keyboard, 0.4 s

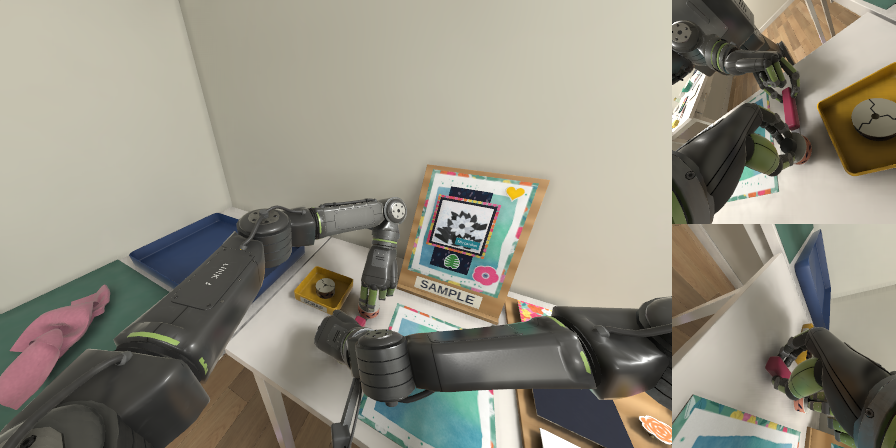R 15 473 279, 26 87 42, -85 0 52, 20, tips 15 29 124, 24 65 125, 6 64 125, -10 43 56, -22 42 51. L 85 447 386, 2 100 -1, 31 0 95, 18, tips 14 -29 124, 24 -63 125, 6 -62 125, -10 -43 56, -22 -42 51. Base. Camera 495, 0 51 86, 100 0 0

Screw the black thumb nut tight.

R> x15 L> e6 z3 thumb 0 14 3 index 1 -8 2 middle 0 -8 2
